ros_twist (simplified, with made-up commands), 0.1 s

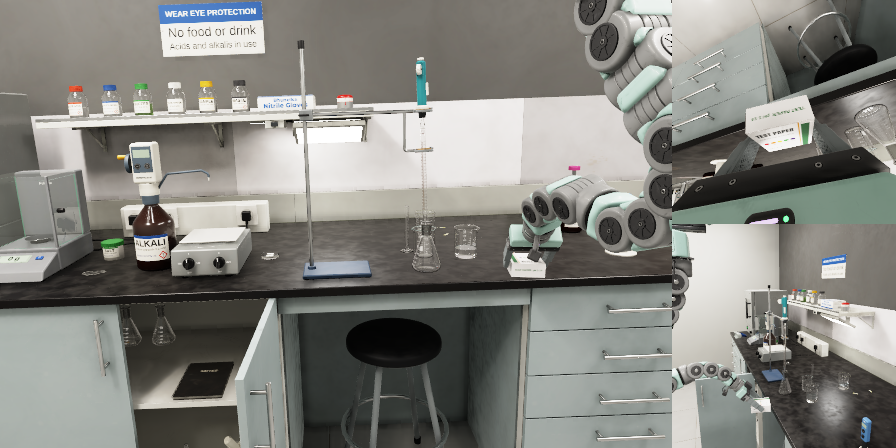R 455 -3 928, 70 -11 -71, 16 99 1, 82. Base. Camera -772 457 1319, 98 2 -22, 1 -100 -4

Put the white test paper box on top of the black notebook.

twist: {linear: {x: 0.000, y: 0.000, z: 0.000}, angular: {x: 0.00, y: 0.00, z: 0.00}}
gripper: {position: 0.080}
cmd_vel: {linear: {x: -0.005, y: 0.136}, angular: {z: 0.01}}
